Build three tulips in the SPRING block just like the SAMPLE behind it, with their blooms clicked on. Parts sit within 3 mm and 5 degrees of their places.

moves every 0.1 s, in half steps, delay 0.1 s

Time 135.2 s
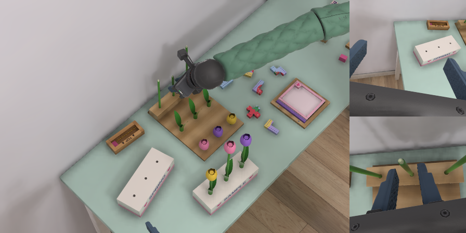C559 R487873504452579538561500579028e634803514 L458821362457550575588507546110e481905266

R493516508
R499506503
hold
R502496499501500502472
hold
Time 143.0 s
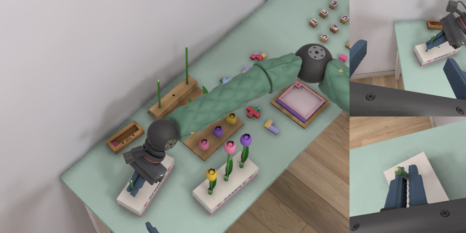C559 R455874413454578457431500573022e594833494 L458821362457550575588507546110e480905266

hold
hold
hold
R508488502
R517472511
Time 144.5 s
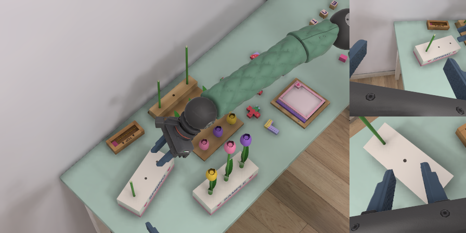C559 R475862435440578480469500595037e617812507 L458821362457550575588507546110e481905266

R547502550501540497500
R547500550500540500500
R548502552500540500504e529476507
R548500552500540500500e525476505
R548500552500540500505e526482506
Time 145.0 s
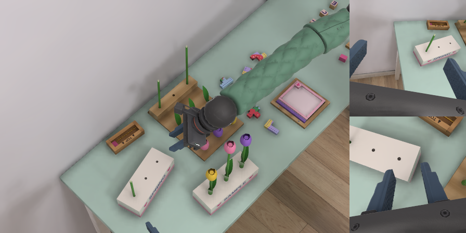C559 R486863448438578503505500600037e628803511 L458821362457550575588507546110e481905266

R547502550500540500500
R548502552501540497500
R551502552501540497500
R551500550500540500500e518490504
R552500551500540500503e517488502
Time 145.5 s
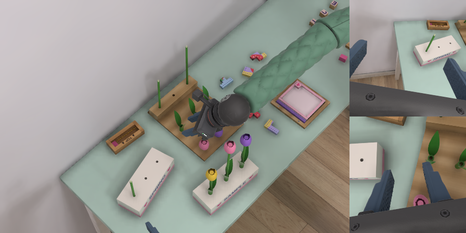C559 R500864463444578527543500590042e637798513 L458821362457550575588507546110e481905266

R551500552500538500500e515492503
R552504554502538499500e516496505
R546508552502536499500e512502505
R532516544500528500500e501508502
R515518533500518500500e495512503
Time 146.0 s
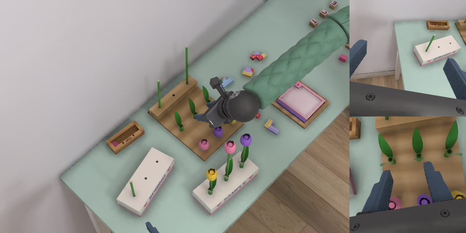C559 R511866476454578542567500574045e642796514 L458821362457550575588507546110e481905266

R504514520
R500508509
hold
hold
hold
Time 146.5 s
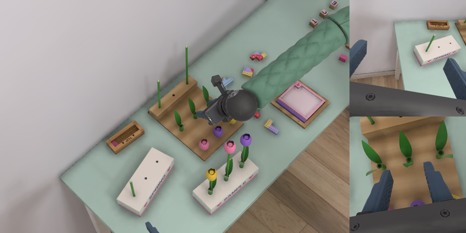C559 R511869479457578545571500570045e643797515 L458821362457550575588507546110e481905266

R493512508500502500497
R484530520
R475548529
R471554531500500500490
R476550527e473536501
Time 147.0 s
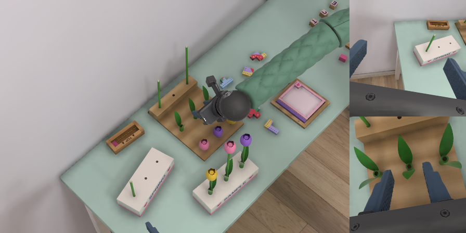C559 R506879485458579545572499569032e639804516 L458821362457550575588507546110e481905266

R482536521
R489522513
R494514510
hold
hold
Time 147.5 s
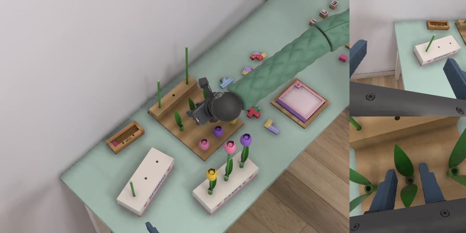C559 R503885489458579545572499569032e636808516 L458821362457550575588507546110e481905266

hold
R502496499500500500485
hold
hold
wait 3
R504478498
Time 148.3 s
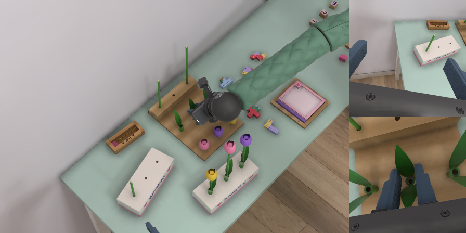C559 R503885488458579545572499569020e636808516 L458821362457550575588507546110e481905266

R501456497501498502500
R497434490501492502500e503472494
R490426481500484500500e502468492
R481428469500474500500e501474493
R476436459500466500500e497486495
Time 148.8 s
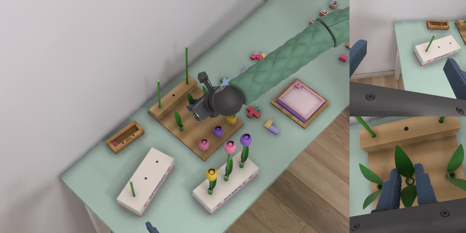C559 R501872486454578542566499575020e638800515 L458821362457550575588507546110e481905266

R474446455500462500500e495492496
R473452453498460501500e493494495
R472456452498460501500e488500495
R474458451500460500500e484504495
R474464451500462500500e479508495
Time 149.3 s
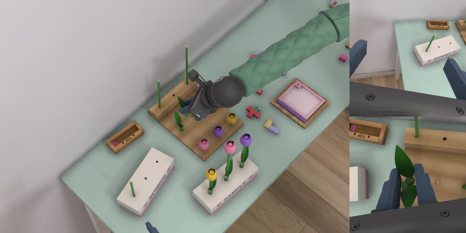C559 R493860474443579523537499593020e638798513 L458821362457550575588507546110e481905266

R474466451501462502500
R473468449499462503500
R474468451498462501500
R474470451500462500500
R474472448500460500500
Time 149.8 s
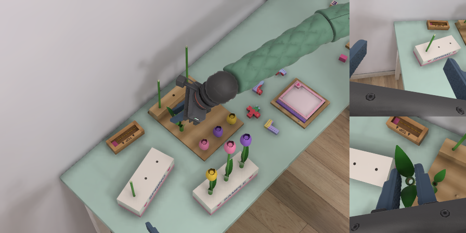C559 R485852461438579502503500600020e633800512 L458821362457550575588507546110e481905266

R475474450500462500500
R477474449499462503500e463524490
R477476449499462503500e458530489
R477476449500462500500
R475478450500462500500
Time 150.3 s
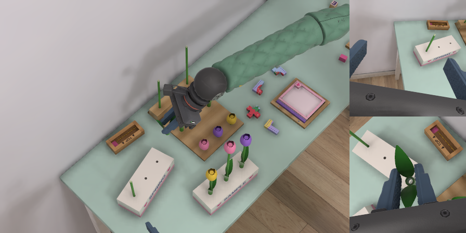C559 R478846448441578481469499595020e625805510 L458821362457550575588507546110e481905266

R475478450500460500500
R476482447500460500500
R479482448500462500500
R478486446499462503500
R479492448499462503500
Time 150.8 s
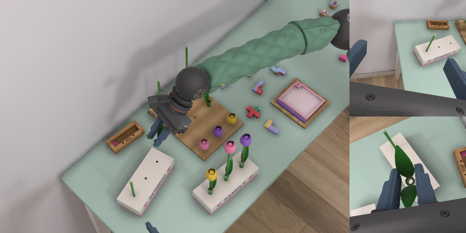C559 R471841434451579462438499578020e612814505 L458821362457550575588507546110e481905266

R478500450500462500500
R478504450500464500500
R482508458500470500500
R488508470501478502500
R495506482501488502500
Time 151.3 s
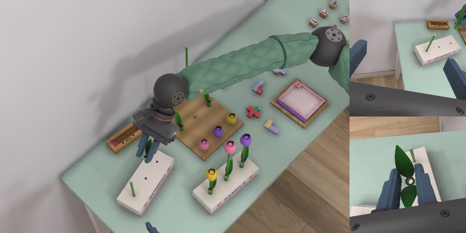C559 R465843422465578449417499556020e600823498 L458821362457550575588507546110e480905266

R500504491500494500500
hold
hold
R502498499
hold
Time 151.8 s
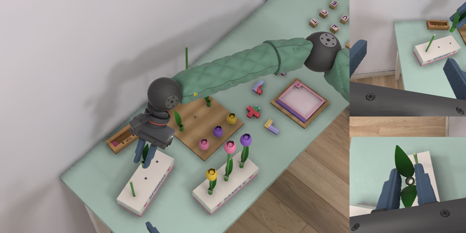C559 R465844421467578447415499552020e598824497 L458821362457550575588507546110e480905266

hold
hold
R491498487
R477500474
R464504462
R461506462
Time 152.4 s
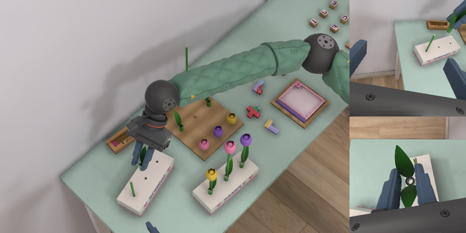C559 R462845418467578447415499552020e595824494 L458821362457550575588507546110e480905266

R469508467
R482508480
R494508492
R501508497
R504504498
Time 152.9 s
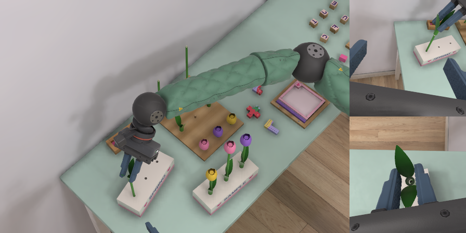C559 R455848412467578447415499552020e589825488 L458821362457550575588507546110e480904266

hold
hold
hold
hold
R504498500
hold
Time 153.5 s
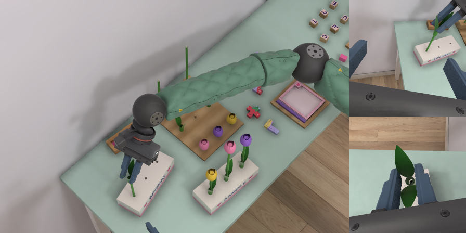C559 R455849411467578447415499552020e589825488 L458821362457550575588507546110e480905266

R502500499
R502502499
R504504498
R504504500
hold
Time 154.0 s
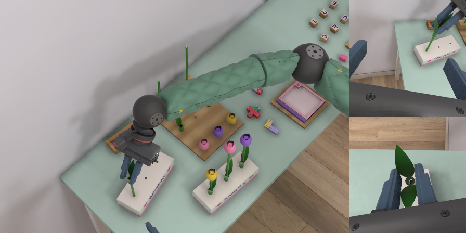C559 R455850411467578447415499552020e589826489 L458821362457550575588507546110e480905266

hold
hold
R502514499
R502534499
R502554499
R503562501
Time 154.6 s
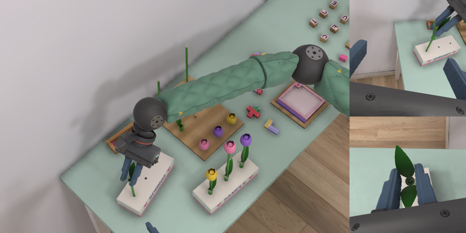C559 R455855411467578447415499552020e589830489 L458821362457550575588507546110e480905266

R504566500e494536497
R504562500e490536494
R504550498e492534493
R504536498
R503522501
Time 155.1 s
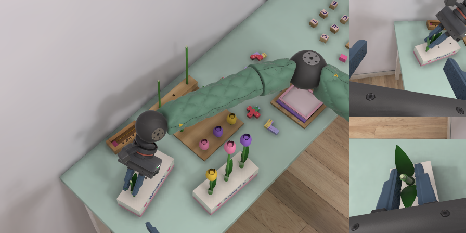C559 R455871411467578447415499552020e589836490 L458821362457550575588507546110e480904266

R503510501
R504504500
hold
hold
R502496499
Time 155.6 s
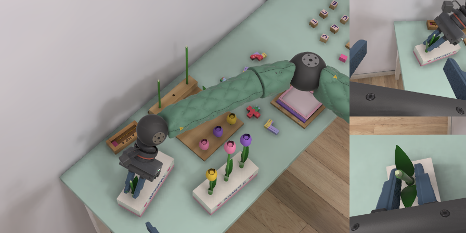C559 R455875411467578447415499552020e589838490 L458821362457550575588507546110e480904266

hold
R502496499500500500516
hold
hold
hold
R504496500
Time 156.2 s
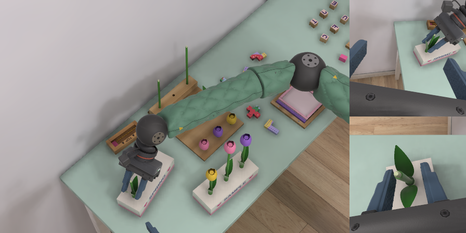C559 R455874411467578447415499552036e589838490 L458821362457550575588507546110e480904266

R509482509
R517464523
R528440540
R538426550500502500503
R557438560500512500500
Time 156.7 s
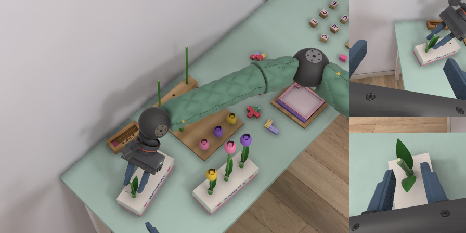C559 R459866417467578447415499552036e595833495 L458821362457550575588507546110e480904266

R576466566500522500505
R590492570502530499500
R595506567502534499504
R596514565499536498500
R595514563499534498500e599474549
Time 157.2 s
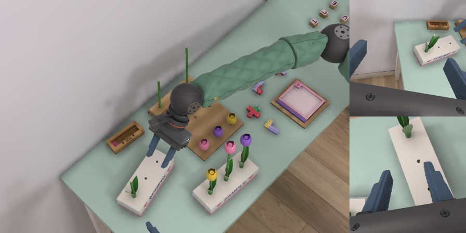C559 R477861433457579456427499569045e615827509 L458821362457550575588507546110e480905266

R597516566501536497500e600472544
R598512565501534497506e599476538
R597516564501534497500
R598514568502534499500
R597512566502534499500
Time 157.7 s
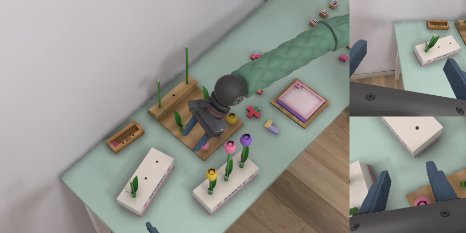C559 R504866451446580473455500589051e650819523 L458821362457550575588507546110e481905266

R598514565499534498504e602492521
R598514565499534498500e602492516
R597514566501532497500e600498513
R599514567501532497500e600504508
R595514563501530497500e596508505
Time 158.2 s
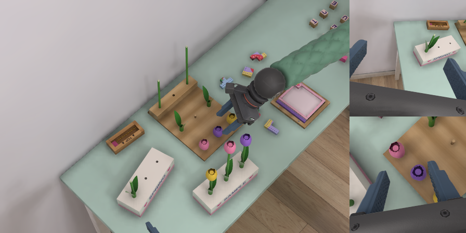C559 R529870469441580491484500599055e679817527 L458821362457550575588507546110e481905266

R574520554501526497500e572510503
R545526537502518499500e539514502
R518524522500510500500e512514501
R502516508
R498506501
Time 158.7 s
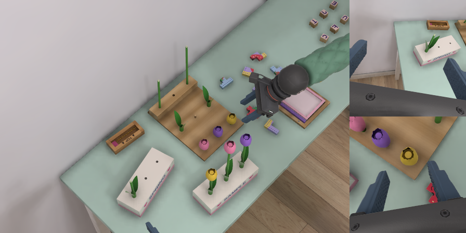C559 R542876480441581501502500600055e690819527 L458821362457550575588507546110e481906266

hold
hold
hold
R493512499
R479528500500500500492
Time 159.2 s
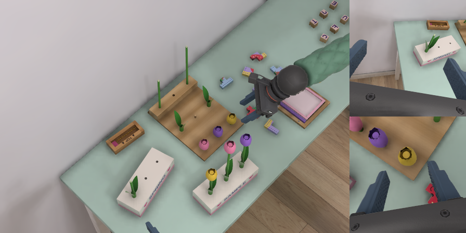C559 R541877480441581501501500600055e689820527 L458821362457550575588507546110e481905266

R469544501
R464550501500500500489
R470546500e456528503
R478532498e467516502
R487518500
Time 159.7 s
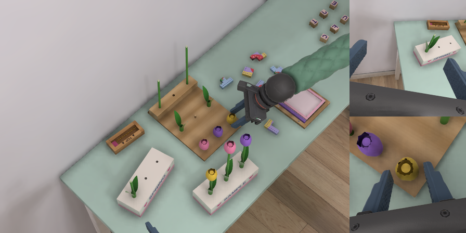C559 R534888480441581501501500600044e681826528 L458821362457550575588507546110e481905266

R492512498
R497504499
hold
hold
R503496501500500500479
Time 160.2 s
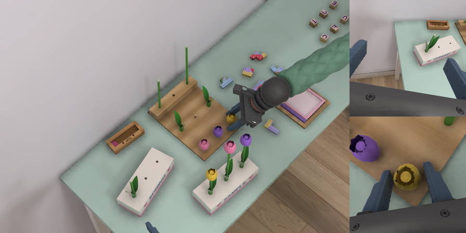C559 R531891480441581501501500600044e679827528 L458821362457550575588507546110e481905266

hold
hold
hold
hold
hold
hold
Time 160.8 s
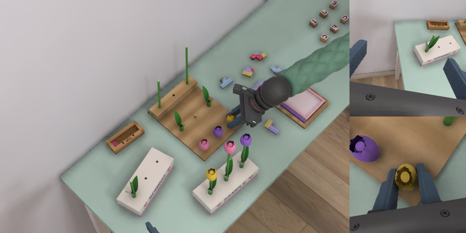C559 R531891480441581501501500600026e679827528 L458821362457550575588507546110e481905266

hold
R501476497
R497454495
R482432480501498502500
R466424466500496500500e452458491
R449422450502494499500e430450488
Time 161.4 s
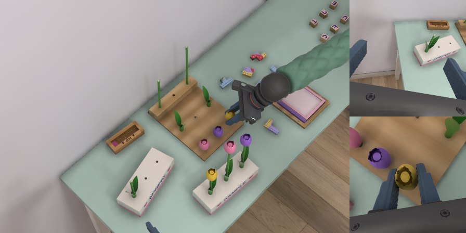C559 R528880476441581500500500600026e675821527 L458821362457550575588507546110e481905266

R438426438500492500500e414454483
R430436428500492500500
R428448429500492500500
R423458423501492502500
R422464422501492502500e392484467
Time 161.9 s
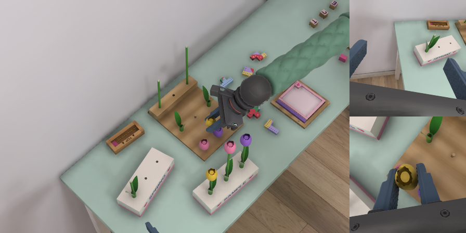C559 R509865459442581496493499600026e651811522 L458821362457550575588507546110e481905266

R421470420501492502500e392484463
R418472419500492500500e392486458
R422476422498492501500e398494457
R422476422499492503500e400498453
R422472422501490502500e399498447
